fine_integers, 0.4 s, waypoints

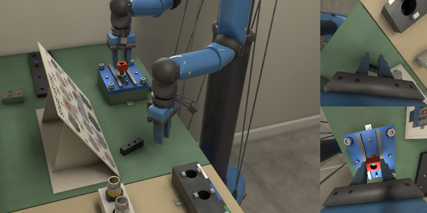R 312 -89 978, 0 0 -100, 99 -13 0, 38. L 362 320 952, 0 0 -100, 86 50 0, 27. Base. Camera 829 1117 1711, -41 -71 -58, -88 47 4
31248,-8919,97809,23597,20715,5,3786,36209,31978,95167,15646,27219,-25,2650,0,0,0

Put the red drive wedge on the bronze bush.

31228,-8981,96876,23620,20684,11,2627,36192,31972,95199,15645,27217,-23,2650,7,4,1
